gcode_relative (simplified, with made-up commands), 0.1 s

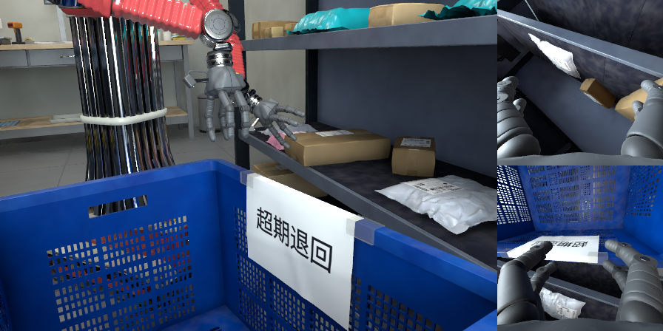R 572 -284 601, 17 -16 -97, -81 54 -23, 79, tips 18 -49 147, 18 46 147, -18 46 147, -18 -46 147. L 599 98 529, 84 6 -53, -40 73 -56, 126, tips 18 93 133, 18 -93 134, -18 -92 134, -18 91 135. Camera 1031 -1088 785, -44 86 -27, 90 44 -3

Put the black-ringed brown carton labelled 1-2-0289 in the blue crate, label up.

T1 G91 G1 X0.2 Y4.5 Z-1.0 A-0.7 B0.4 C6.2 S66.0
T1 M100 (thumb) 0.0 -2.4 0.0
T1 M100 (index) 0.0 -9.0 -1.0
T1 M100 (middle) 0.0 -9.0 -1.0
T1 M100 (ring) 0.0 9.0 -1.0
